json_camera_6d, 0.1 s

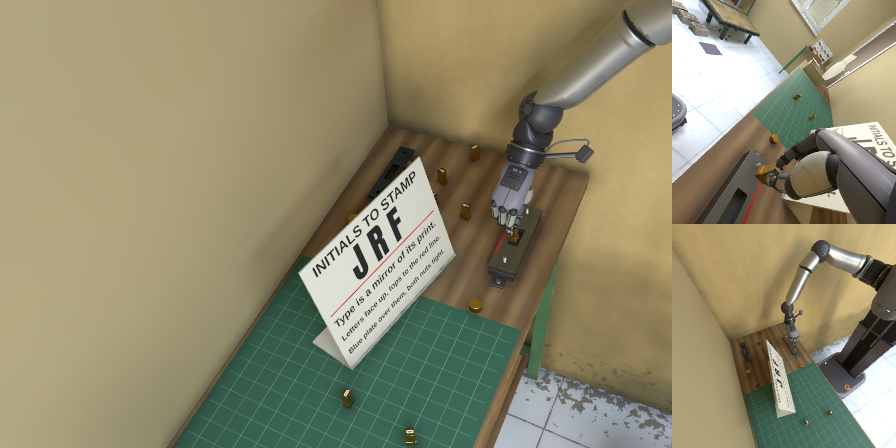R 304 3 1192, 12 66 74, -59 65 -48, 1, tips 13 30 105, 14 50 106, 5 37 54, -9 35 48. Base. Camera 1023, -13 -66 -74
{"arm": {"position": [0.304, 0.003, 1.192], "rotation": [0.800, 0.378, -0.466, -0.587, 0.654, -0.478], "gripper": 0.001, "thumb": [0.013, 0.030, 0.105], "index": [0.014, 0.050, 0.106], "middle": [0.005, 0.037, 0.054], "ring": [-0.009, 0.035, 0.048]}, "base": [0.000, 0.000, 0.000]}

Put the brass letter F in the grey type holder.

{"arm": {"position": [0.314, -0.001, 1.218], "rotation": [0.869, 0.282, -0.408, -0.477, 0.700, -0.531], "gripper": 0.000, "thumb": [0.014, 0.040, 0.102], "index": [0.015, 0.041, 0.103], "middle": [0.005, 0.037, 0.055], "ring": [-0.009, 0.035, 0.048]}, "base": [0.000, 0.000, 0.000]}
